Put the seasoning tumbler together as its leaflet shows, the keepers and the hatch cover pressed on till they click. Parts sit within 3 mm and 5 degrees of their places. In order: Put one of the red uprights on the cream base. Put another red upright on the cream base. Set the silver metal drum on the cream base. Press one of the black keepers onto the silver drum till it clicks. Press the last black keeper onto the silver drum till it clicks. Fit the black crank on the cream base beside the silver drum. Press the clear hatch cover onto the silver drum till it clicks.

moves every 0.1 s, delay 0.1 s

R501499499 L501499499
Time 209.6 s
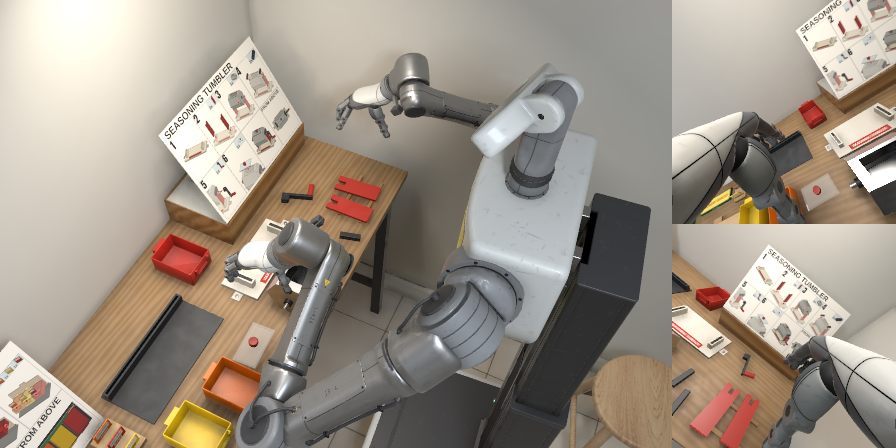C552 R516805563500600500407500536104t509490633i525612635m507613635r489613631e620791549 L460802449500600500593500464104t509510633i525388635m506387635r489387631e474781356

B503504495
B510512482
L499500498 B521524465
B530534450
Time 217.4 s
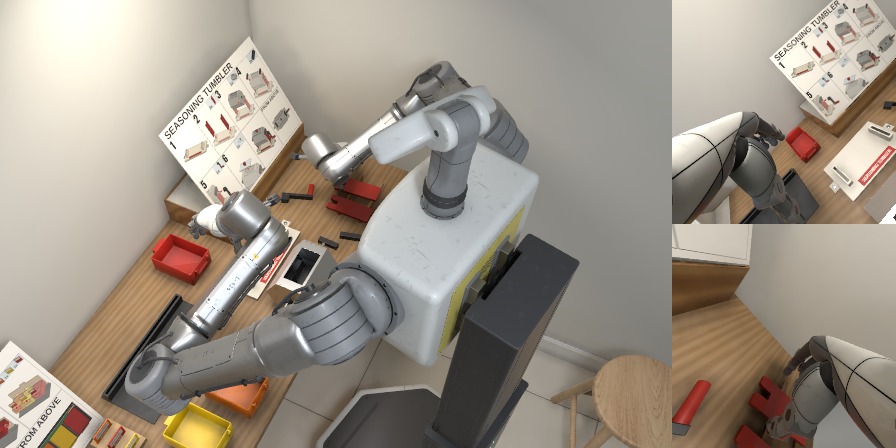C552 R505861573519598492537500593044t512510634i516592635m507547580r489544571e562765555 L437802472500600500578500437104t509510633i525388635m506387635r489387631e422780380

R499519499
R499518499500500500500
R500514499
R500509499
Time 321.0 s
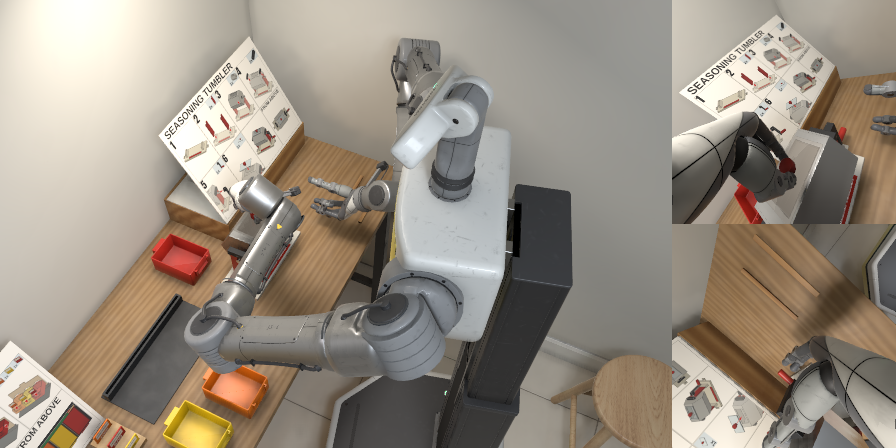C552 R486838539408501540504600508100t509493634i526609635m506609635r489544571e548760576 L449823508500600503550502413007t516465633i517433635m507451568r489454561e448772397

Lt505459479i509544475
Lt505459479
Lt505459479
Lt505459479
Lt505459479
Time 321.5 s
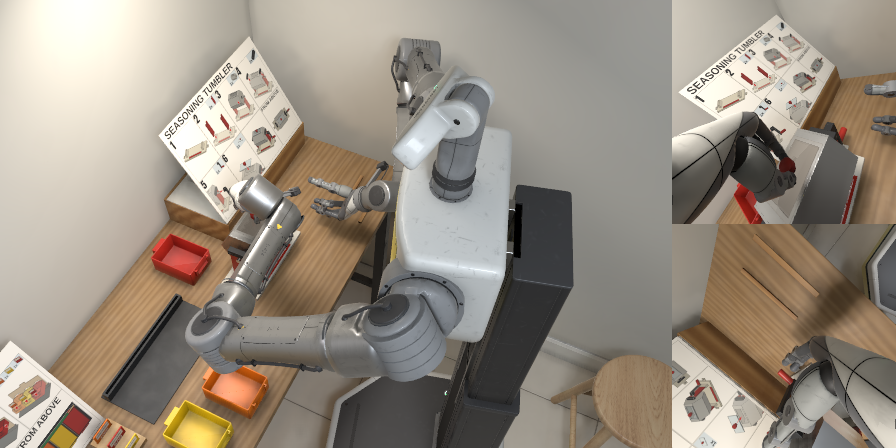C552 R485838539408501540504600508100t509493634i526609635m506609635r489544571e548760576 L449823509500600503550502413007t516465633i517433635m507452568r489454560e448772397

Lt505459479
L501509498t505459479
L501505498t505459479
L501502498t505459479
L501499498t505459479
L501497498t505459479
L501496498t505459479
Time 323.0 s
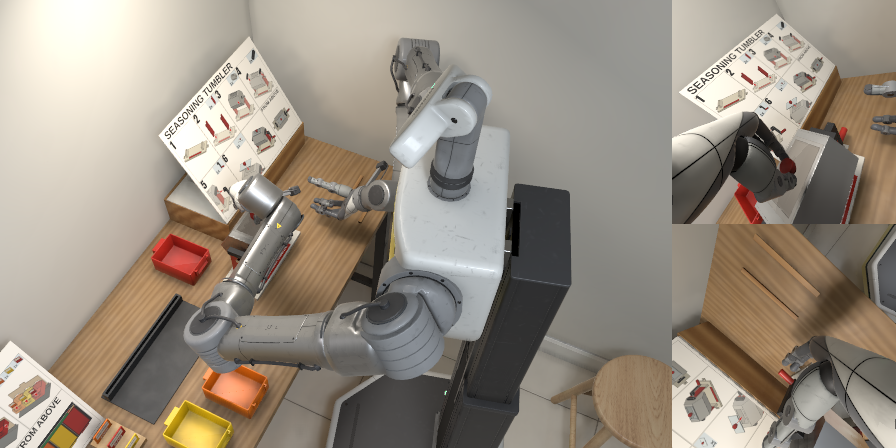C552 R485838539408501540504600508100t509493634i526609635m506609635r489544571e548760576 L449823509501600502550502414010t516468634i517431636m507452568r489454560e447771397

Lt500500499
Lt500502500i500498500
Lt499506500i500494500m500501503r500501503
Lt498510500i500490500m500501505r500501506
Li500493500m500501506r500501507
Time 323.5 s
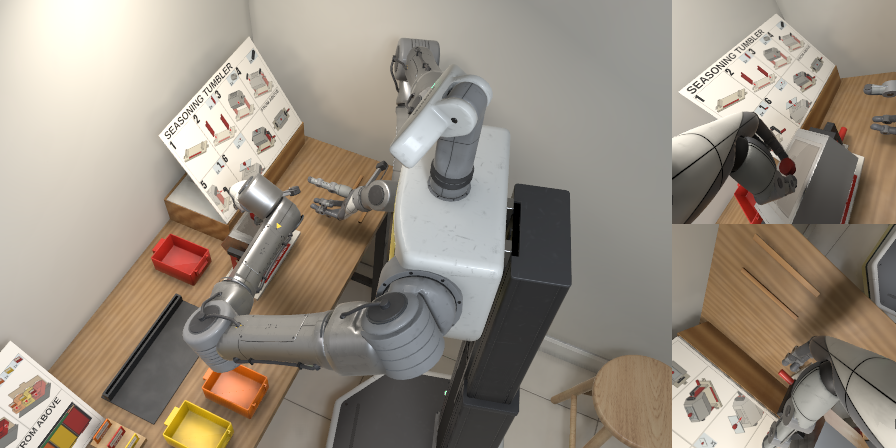C552 R485838539408501540504600507100t509493634i526609635m506609635r489544571e548760576 L449823509501600502550502414016t515471633i516426636m507452569r489454561e447771397

L501496499t499505501m500500507r500501506
L501488499m500500507r500501505
L501478498m500500506r500501504
L501469496
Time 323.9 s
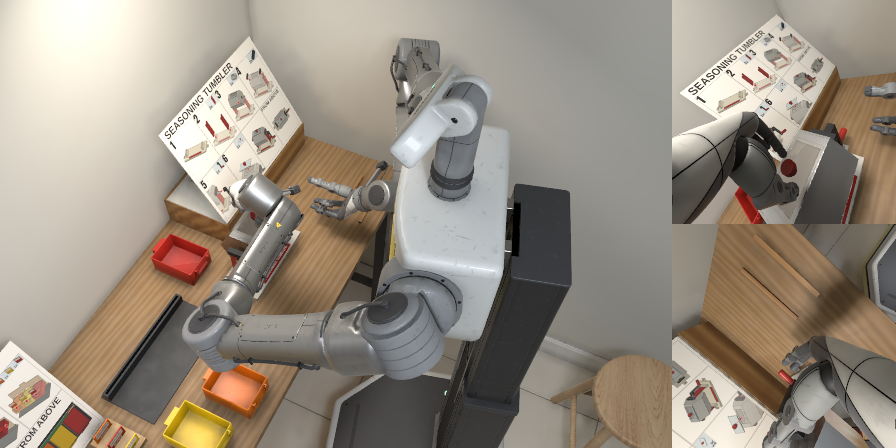C552 R485838539408501540504600507100t509493634i526609635m506609635r489544571e548760576 L449820509501600502550502414025t514478634i517421636m507453578r489456569e446769397

L502463490r500501501e487480495
L501459479
L501461472
L501470474
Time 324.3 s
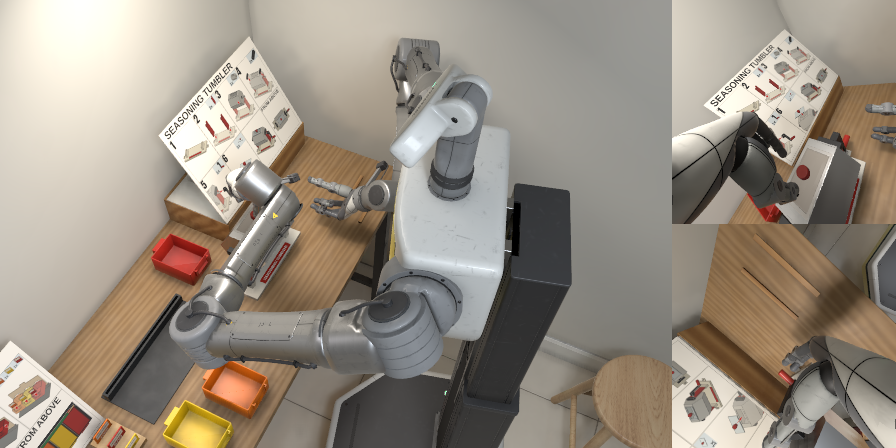C552 R485838539408501540504600507100t509493634i526609635m506609635r489544571e548760576 L449805503500600503550502414025t514478634i517421636m507453580r489457571e440762391

L501482482
L501492491
hold
hold
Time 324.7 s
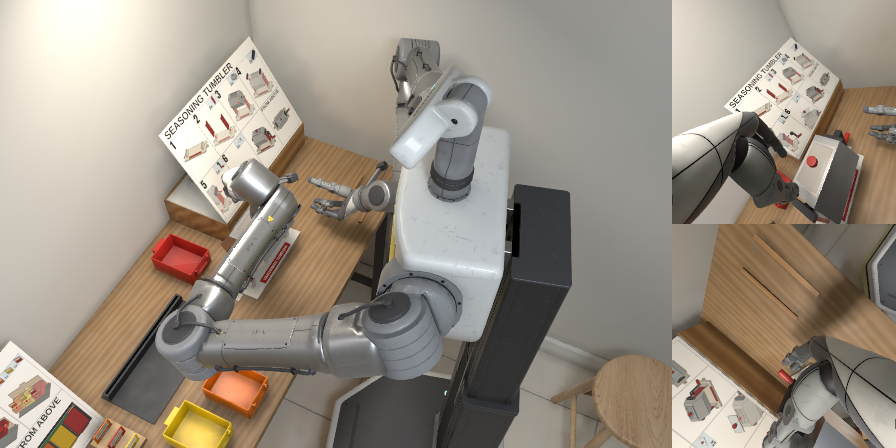C552 R485838539408501540504600508100t509493634i526609635m506609635r489544571e548760576 L449799497500600503550502414025t514478634i517421636m507453580r489457571e439760388

hold
hold
hold
hold
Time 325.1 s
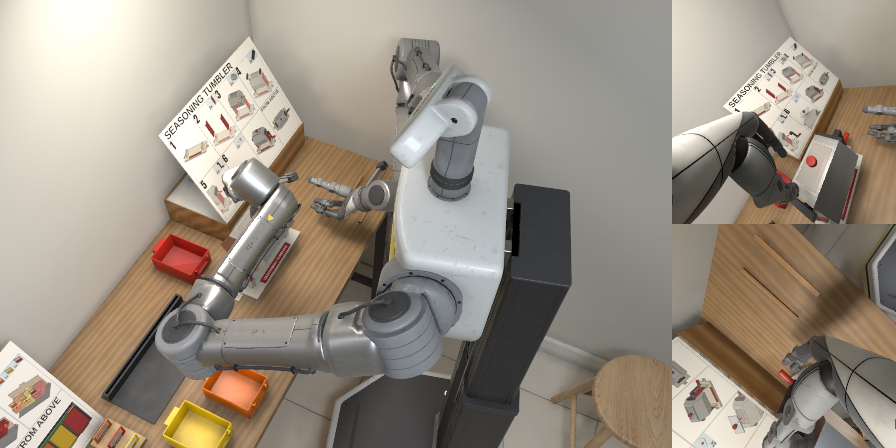C552 R485838539408501540504600508100t509493634i526609635m506609635r489544571e548760576 L449799497501600502550502414025t514478634i517421636m507453580r489457571e439760388

hold
hold
hold
hold
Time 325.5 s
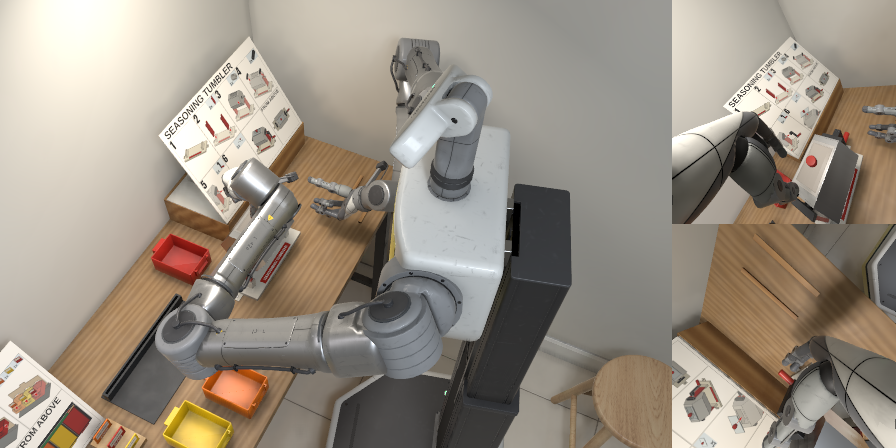C552 R485838539408501540504600507100t509493634i526609635m506609635r489544571e548760576 L449799497501600502550502414025t514478634i517421636m507453580r489457571e439760388

hold
hold
hold
hold
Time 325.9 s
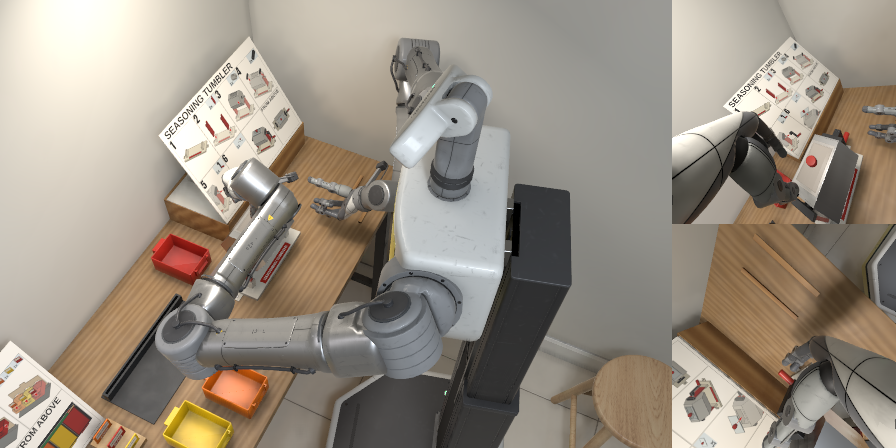C552 R485838539408501540504600508100t509493634i526609635m506609635r489544571e548760576 L449799497501600502550502414025t514478634i517421636m507453580r489457571e439760388

done
